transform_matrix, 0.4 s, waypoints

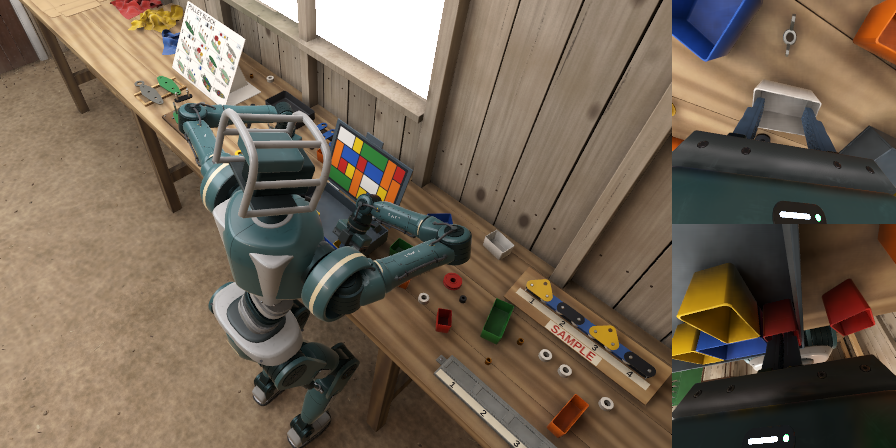R 225 -27 42, -58 0 -82, 0 -100 1, 3. L 401 434 41, 0 0 -100, 22 -97 0, 53. Base. Camera -382 -656 1274, 44 46 -77, 73 -68 1
right matrix: 0.817 -0.001 -0.576 0.225 -0.004 -1.000 -0.004 -0.027 -0.576 0.005 -0.817 0.042; gripper: 0.003
left matrix: 0.975 0.222 -0.001 0.401 0.222 -0.975 0.001 0.434 -0.001 -0.001 -1.000 0.041; gripper: 0.053
base: 0.000 0.000 0.000

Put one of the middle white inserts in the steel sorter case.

right matrix: 0.842 -0.015 -0.540 0.251 -0.018 -1.000 0.000 -0.045 -0.540 0.009 -0.842 0.089; gripper: 0.007
left matrix: 0.980 0.200 -0.001 0.397 0.200 -0.980 0.001 0.426 0.000 -0.001 -1.000 0.097; gripper: 0.056
